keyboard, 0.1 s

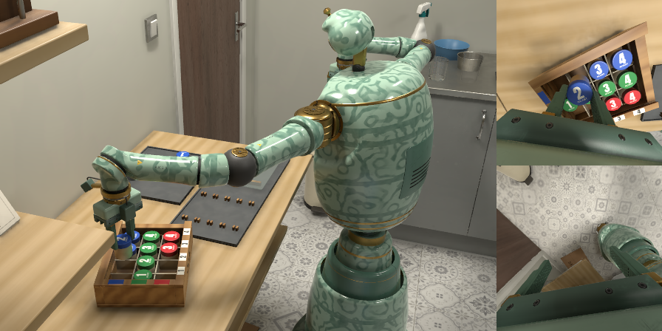R 366 829 2059, 0 100 0, 72 0 -70, 110. L -304 842 1150, 0 100 0, 63 0 78, 43. Base. Camera 1820, 0 48 88, 100 -1 0

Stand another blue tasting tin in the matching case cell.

L> f1 x10
